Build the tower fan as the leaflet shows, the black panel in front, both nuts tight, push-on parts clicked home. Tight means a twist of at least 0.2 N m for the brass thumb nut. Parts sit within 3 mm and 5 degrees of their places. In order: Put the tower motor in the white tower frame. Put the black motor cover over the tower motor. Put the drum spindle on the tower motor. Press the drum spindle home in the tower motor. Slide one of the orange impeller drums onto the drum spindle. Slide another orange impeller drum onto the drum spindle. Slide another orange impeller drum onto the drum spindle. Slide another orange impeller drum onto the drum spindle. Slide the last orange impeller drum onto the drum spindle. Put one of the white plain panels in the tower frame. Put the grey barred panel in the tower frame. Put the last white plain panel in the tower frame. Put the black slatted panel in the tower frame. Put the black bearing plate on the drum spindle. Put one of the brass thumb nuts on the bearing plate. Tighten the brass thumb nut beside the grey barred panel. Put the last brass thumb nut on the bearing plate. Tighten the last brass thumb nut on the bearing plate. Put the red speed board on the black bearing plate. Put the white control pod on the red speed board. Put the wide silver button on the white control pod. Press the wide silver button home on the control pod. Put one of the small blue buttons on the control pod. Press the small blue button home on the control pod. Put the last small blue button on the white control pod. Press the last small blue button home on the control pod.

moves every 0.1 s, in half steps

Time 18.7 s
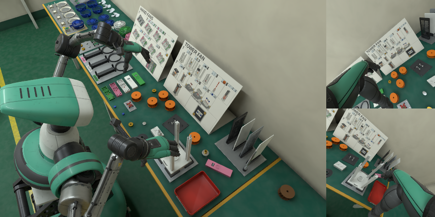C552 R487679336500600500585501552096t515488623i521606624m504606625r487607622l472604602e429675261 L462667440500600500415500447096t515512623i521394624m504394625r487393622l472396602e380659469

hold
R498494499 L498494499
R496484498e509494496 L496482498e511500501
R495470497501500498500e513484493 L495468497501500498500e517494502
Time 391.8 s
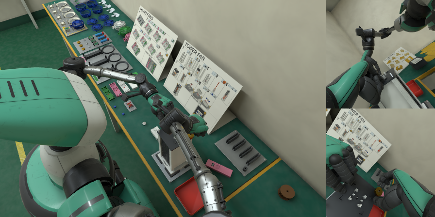C552 R518684360500600498573501569033t515521624i524568625m507570625r490541559l478541553e521621263 L494687371538571441462571560000t521456580i517449625m506457575r490460566l478461560e391671443

R505496503503398499500t499502500i500501501m500501500r500499505
R504496505503402499500t500504500r500500504
R501498506503406499500m500499500r500501503l501500502 Li498498500
R500500504503406499500t500502500m500499500r500500502
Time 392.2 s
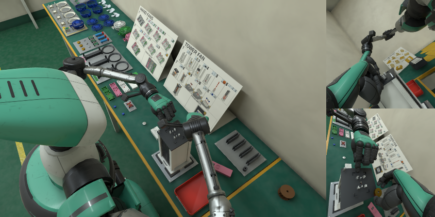C552 R518683361501600499510501600031t515523624i524568626m507569625r490540564l479539557e521630253 L494687371538571441462571560000t521456580i517450625m506457575r490460566l478461560e391671443

R498500503502404501500t500502500r500500502l501500502
R496500502500400500500t499503500l500500502
R496502502500396500500
R497502501502392501500t499504500
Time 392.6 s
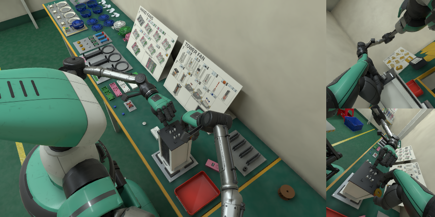C552 R517683361502600500440502580031t516523625i524568626m507568625r490540566l478539559e524636259 L494687371538571441462571560000t521456580i517450625m506457575r490460566l478461560e391671443

R500502500502392501500
R500504500499392502500t498505499e518516590
R502504501499392502500t498505499
R502504501499394502500e504498598 Li498498500
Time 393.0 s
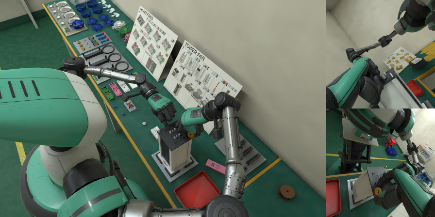C552 R517684360501600501401501513028t515525625i524568626m507568625r490540566l478539560e528641277 L494687371538571441462571560000t521456580i517449625m506457575r490460566l478461560e391671443

R502504501500408500500t499504499e497490582
R504506498498426499500
R505506496498456499500 L504510498
R504506498498482499500
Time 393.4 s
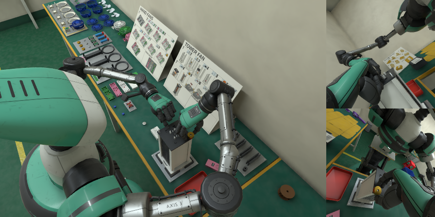C552 R517684360500600501405501470026t514527624i524568626m507568625r490540566l478539560e528640290 L494687372538571440462571560000t521456580i517449625m506457575r490460566l478461560e391671443

hold
Rt501500500
R501500498i500497499m500499500 Li498499499
R504498498499506502500t501499501i500494500m500496501 L504512498
R506498494496512502500t501499501e500492493
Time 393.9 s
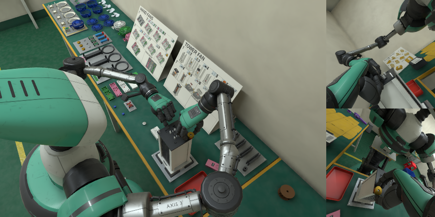C552 R517684360500600501404500470024t514527624i524565625m506567625r490540566l478539560e528640290 L494687371538571440462571560000t521456580i517449625m506457575r490460566l478461560e391671443

R505498496497526501500t501499500i500495500m500495500
R503498499500542500500i500494500m500494500 Li499500499
R500496500502564501500i500498500m500494500
R500498500502584501500m500497500e501498422
